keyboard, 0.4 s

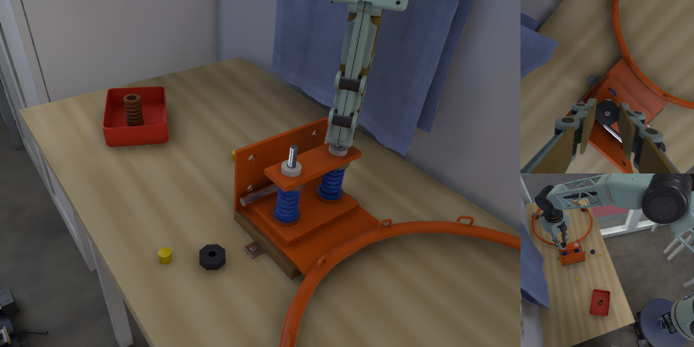R 129 291 493, 0 100 0, -32 0 -95, 34. Camera 465, 3 62 78, 100 -5 0

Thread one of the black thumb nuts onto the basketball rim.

> f9 x6
